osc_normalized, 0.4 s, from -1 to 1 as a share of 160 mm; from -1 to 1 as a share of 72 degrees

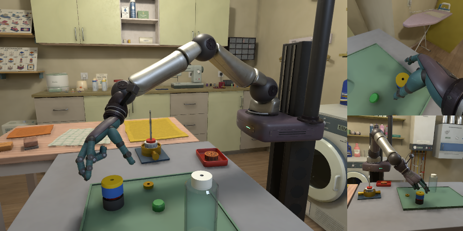R 658 409 937, -31 44 -84, 83 56 0, 96, tips 15 -12 123, 24 106 124, 6 104 125, -10 40 66, -22 39 59. Base. Camera 549 941 1187, -9 -97 -22, -100 10 0

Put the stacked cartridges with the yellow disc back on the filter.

[-0.002, -0.005, -0.123, 0.005, -0.007, 0.007, -0.57, 0.000, 0.105, 0.007, -0.001, -0.088, 0.009, -0.001, -0.080, 0.001, 0.000, 0.000, 0.000, 0.000, 0.000, 0.000, 0.000, 0.000, 0.000]
